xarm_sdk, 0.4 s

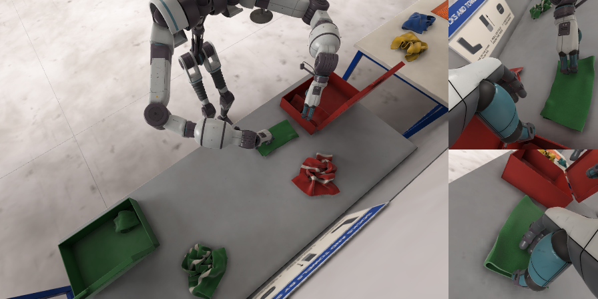R 716 -101 848, 0 2 -100, 9 100 2, 45, tips 21 25 153, 30 90 154, 6 91 154. L 764 147 1016, 0 0 -100, -63 77 0, 55, tips 21 -20 153, 30 -95 154, 6 -96 155. Base. Camera 1087 -549 1988, -38 20 -90, 59 80 -7
right.set_servo_cartesian([715.5, -101.3, 847.8, 178.7, 0.0, 175.0])
right.set_gripper_position(320)
right.move_thumb(21.1, 25.3, 152.9)
right.move_index(29.8, 90.4, 154.2)
right.move_middle(5.7, 90.6, 154.1)
left.set_servo_cartesian([763.8, 146.7, 1016.1, 179.8, 0.0, -140.6])
left.set_gripper_position(396)
left.move_thumb(21.2, -19.9, 153.1)
left.move_index(29.8, -95.5, 154.3)
left.move_middle(5.9, -96.0, 154.8)
base.move(0.0, 0.0, 0.0)

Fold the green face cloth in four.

right.set_servo_cartesian([715.5, -101.4, 841.8, 178.7, 0.0, 175.0])
right.set_gripper_position(321)
right.move_thumb(21.2, 25.5, 152.6)
right.move_index(29.8, 90.6, 154.2)
right.move_middle(5.7, 90.6, 153.4)
left.set_servo_cartesian([763.9, 146.6, 1016.1, 179.8, 0.0, -140.6])
left.move_thumb(21.2, -19.4, 153.3)
left.move_middle(5.8, -95.8, 154.3)
base.move(0.0, -0.2, 0.0)
